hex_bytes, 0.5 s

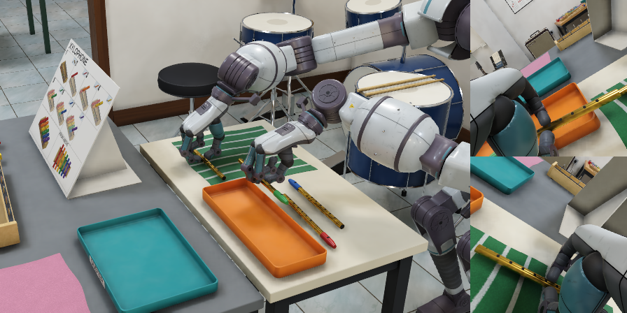R -75 812 1542, 0 100 0, -90 0 -44, 2, tips 24 41 133, 27 71 135, 9 56 79. L 76 766 1339, -22 97 -13, 84 26 48, 2, tips 24 -41 133, 27 -70 135, 9 -56 78. Base. Camera 815, 1 46 89, 100 -2 0

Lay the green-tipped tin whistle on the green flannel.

8008007BE800800800F5D7F179A8237F185381E80080080081D803804800800800FFF800800800800800800800800800800800800
